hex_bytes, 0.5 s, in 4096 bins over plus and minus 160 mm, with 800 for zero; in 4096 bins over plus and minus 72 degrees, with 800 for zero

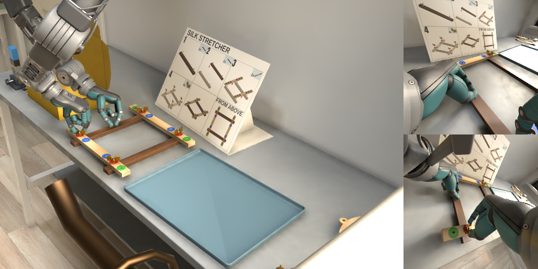R -381 749 1306, 0 100 0, 100 0 2, 5, tips 6 32 123, 16 61 125, 7 44 73, -10 41 65. L -289 775 1385, 22 78 -59, -94 0 -35, 0, tips 20 -37 123, 17 -53 122, 7 -44 73, -10 -41 65. Base. Camera 1599, 0 51 86, 100 0 0

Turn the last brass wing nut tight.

8088077F5802804652E627F97CC8037FF82C7FF80180081080080080C82E8077B3800800800E9C7FE8197F98017EB7FF800800800800800800800800800
